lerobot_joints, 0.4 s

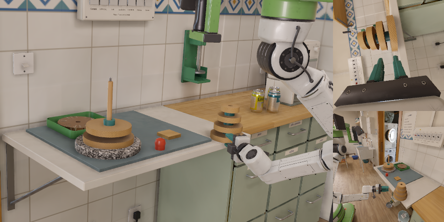R joints 102 52 -140 100 -89 -43 44, 767 -122 37, 100 -6 -2, -2 0 -100, 28. Torso joints 514. Base. Camera -682 730 586, 90 -36 -26, -35 -93 7
{"j1.pos": 102.2, "j2.pos": 51.9, "j3.pos": -139.7, "j4.pos": 99.6, "j5.pos": -88.8, "j6.pos": -43.4, "j7.pos": 43.9, "grip.pos": 29, "t1.pos": 513.8, "forward.pos": 0.0, "left.pos": 0.0, "turn_left.pos": 0.0}

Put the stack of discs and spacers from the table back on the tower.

{"j1.pos": 98.2, "j2.pos": 52.9, "j3.pos": -136.3, "j4.pos": 90.4, "j5.pos": -92.4, "j6.pos": -44.7, "j7.pos": 54.1, "grip.pos": 29, "t1.pos": 513.8, "forward.pos": 0.0, "left.pos": 0.1, "turn_left.pos": 0.0}
